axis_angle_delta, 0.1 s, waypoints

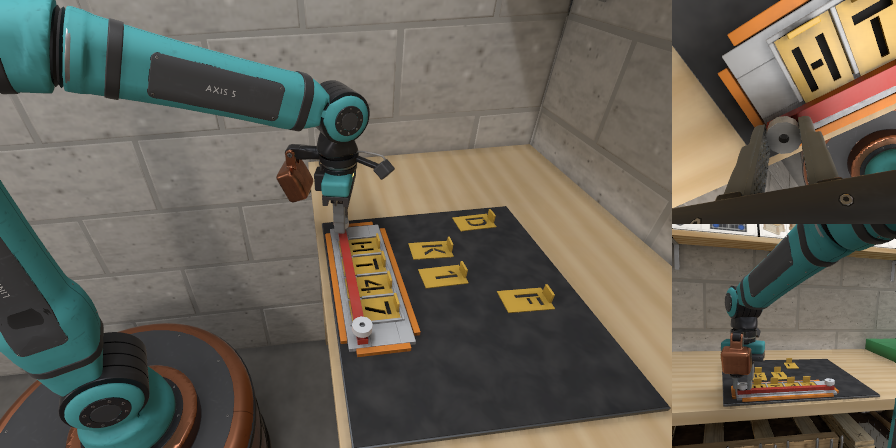R 452 308 46, 0 0 -100, 8 -100 0, 27. Camera 605 -293 507, -21 77 -60, 97 24 -3

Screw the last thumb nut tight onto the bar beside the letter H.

position: 0.0 0.0 0.0; rotation: 0.00 0.00 -1.00 26.5; gripper: 0.0
